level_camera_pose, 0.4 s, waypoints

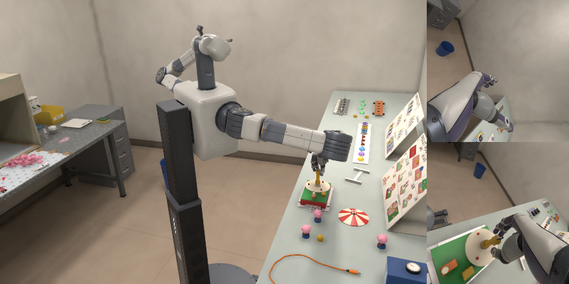R 423 864 1473, 0 100 0, -19 0 98, 31, tips 11 25 124, 24 71 125, 5 71 125, -10 41 58, -22 40 52. L 35 329 1969, 85 -3 53, 48 -36 -80, 96, tips 15 12 123, 21 -106 124, 4 -106 125, -13 -107 122, -28 -104 102. Base. Camera 990, -3 42 91, 100 8 0
R606716618500600500481500598031t500500500i500500500m500500500r500500500l500500500 L509582742585497553548464420096t500500500i500500500m500500500r500500500l500500500 B500500500

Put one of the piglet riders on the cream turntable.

R606716618500600500481500598034t504498500i499501500m501501500r500500506l500499505
